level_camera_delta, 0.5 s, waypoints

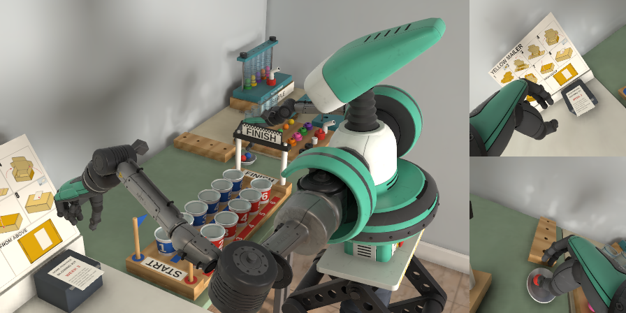R 51 922 1747, -31 95 -10, -75 -17 64, 27, tips 15 25 124, 24 68 126, 6 68 126, -10 40 66, -22 40 59. L -304 687 943, -5 100 2, 87 5 -48, 28, tips 15 -25 124, 24 -68 125, 6 -69 125, -10 -40 66, -21 -39 59. Base. Camera 998, 1 49 87, 100 -2 0

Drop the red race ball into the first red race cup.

R500525505500500500501t500500500i500500500m500500500r500500500l500500500 L500499500500501500499t500500500i500500500m500500500r500500499l500499498 B500501500
